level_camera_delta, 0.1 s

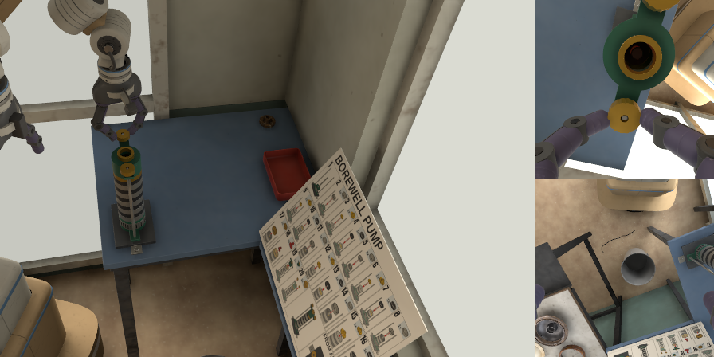R -290 637 523, 0 100 0, 18 0 98, 126, tips 0 -74 146, 0 74 147. L -206 826 830, 0 100 0, -85 0 -53, 22, tips 0 19 146, 0 -19 146. Base. Camera 1080, 8 75 66, 99 -11 0

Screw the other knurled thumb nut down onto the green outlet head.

R500500500 L501495501500500500486t500499500i500501500 B500500500
